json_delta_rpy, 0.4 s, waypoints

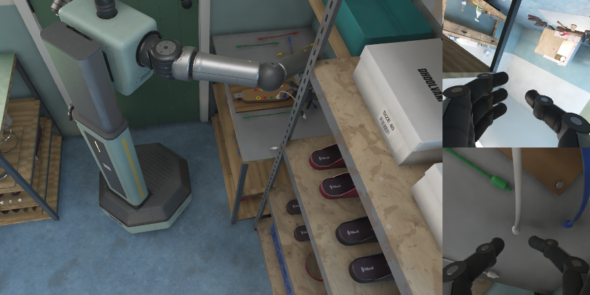R 503 -645 847, 6 -18 -98, 99 -12 8, 30, tips 0 -24 145, 23 103 129, 0 23 146, -23 102 129. L -80 305 652, -99 -9 -6, 11 -95 -30, 22, tips 0 21 145, 23 -19 147, 0 -19 147, -23 -19 147. Base. Camera -577 -866 2089, 46 28 -84, 57 -82 4

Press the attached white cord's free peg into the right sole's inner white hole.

{"right": {"position": {"x": 0.0, "y": 2.5, "z": -2.7}, "rotation": {"roll": -0.3, "pitch": 0.0, "yaw": 0.0}, "thumb": {"thumb_x": 0.0, "thumb_y": 0.1, "thumb_z": 0.1}, "index": {"index_x": 0.0, "index_y": 0.1, "index_z": -0.1}, "middle": {"middle_x": 0.0, "middle_y": 0.1, "middle_z": -0.1}, "ring": {"ring_x": 0.0, "ring_y": -0.1, "ring_z": 0.1}}, "left": {"position": {"x": 0.0, "y": 0.2, "z": -0.1}, "thumb": {"thumb_x": 0.0, "thumb_y": 0.6, "thumb_z": 0.0}, "index": {"index_x": 0.0, "index_y": 0.3, "index_z": 0.1}, "middle": {"middle_x": 0.0, "middle_y": 0.3, "middle_z": 0.1}, "ring": {"ring_x": 0.0, "ring_y": 0.3, "ring_z": 0.1}}, "base": {"forward": 0.2, "left": 0.1, "turn_left": 0.0}}
